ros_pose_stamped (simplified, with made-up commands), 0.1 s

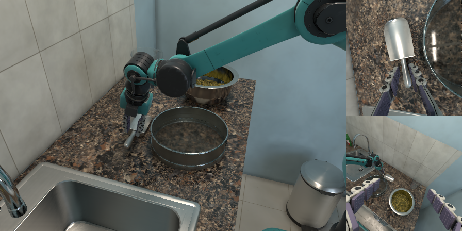R 446 -262 577, 81 28 -51, 38 -92 9, 116. L 791 95 63, 24 -20 -95, -97 -11 -22, 26. Camera 462 721 599, 24 -79 -57, -95 -30 1
right_pose: {position: {x: 0.4459, y: -0.2624, z: 0.5774}, orientation: {x: -0.848, y: -0.190, z: -0.491, w: 0.056}}
right_gripper: {position: 0.1160}
left_pose: {position: {x: 0.7909, y: 0.0947, z: 0.0633}, orientation: {x: -0.727, y: 0.668, z: -0.158, w: 0.009}}
left_gripper: {position: 0.0260}

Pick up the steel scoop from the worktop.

right_pose: {position: {x: 0.4462, y: -0.2624, z: 0.5773}, orientation: {x: -0.848, y: -0.190, z: -0.492, w: 0.056}}
left_pose: {position: {x: 0.7965, y: 0.0893, z: 0.0402}, orientation: {x: -0.727, y: 0.668, z: -0.158, w: 0.009}}
left_gripper: {position: 0.0243}
